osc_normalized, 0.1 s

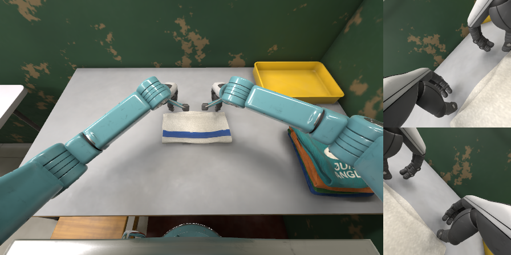R 600 -96 32, 10 0 -99, 99 10 10, 23, tips 15 28 124, 21 66 125, 4 66 125. L 600 74 32, 12 0 -99, -99 11 -11, 23, tips 15 -28 124, 21 -66 125, 4 -66 125. Base. Head 0 56. Camera 154 0 533, 56 0 -83, 0 -100 0

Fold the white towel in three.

[0.029, 0.000, 0.006, 0.000, -0.017, 0.000, 0.51, 0.000, 0.000, 0.000, 0.000, 0.000, 0.000, 0.000, 0.000, 0.000, 0.029, 0.000, 0.005, 0.000, -0.009, 0.000, 0.53, 0.000, 0.000, 0.000, 0.000, 0.000, 0.000, 0.000, 0.000, 0.000, 0.000, 0.000, 0.000, 0.000, 0.000]
